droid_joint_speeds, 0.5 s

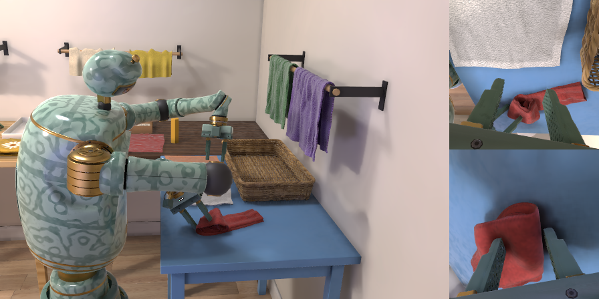R joints 97 0 -109 120 97 -129 94, 398 7 31, 57 -14 -81, -78 20 -59, 47. L joints 88 59 -64 107 144 -117 -20, 471 251 162, -10 -33 -94, 95 -31 0, 47. Torso joints 236. Base. Camera 261 -1232 715, 15 93 -33, 99 -15 4

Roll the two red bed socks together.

[-0.01, -0.01, -0.01, -0.02, -0.01, 0.01, -0.02, 0.78, 0.00, 0.00, 0.00, 0.00, 0.00, 0.00, 0.00, 0.57, 0.000, 0.000, 0.000, 0.000]
